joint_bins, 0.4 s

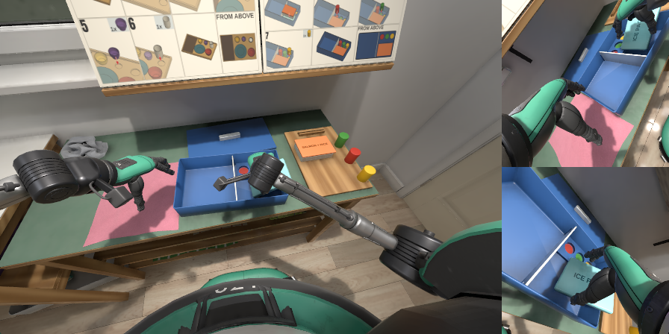R joints 22 28 -49 121 -4 -91 45, 419 -88 77, 3 -19 -98, 100 6 2, 90, tips 15 -1 125, 25 104 125, 5 103 126, -10 43 56, -22 42 51. L joints 28 81 -43 136 52 -49 30, 383 202 143, 0 0 -100, -87 50 0, 96, tips 15 12 123, 21 -106 124, 4 -106 125, -13 -107 122, -28 -104 102. Torso joints 282. Base. Head -8 49. Camera 113 -11 567, 58 -9 -81, -14 -99 1

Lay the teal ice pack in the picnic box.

159 108 105 107 116 82 93 255 128 119 126 127 130 127 129 130 128 128 127 132 127 128 131 128 128 128 128 128 128 128 255 128 128 128 128 128 128 128 128 128 128 128 128 128 128 128 128 128 128 128 128 128
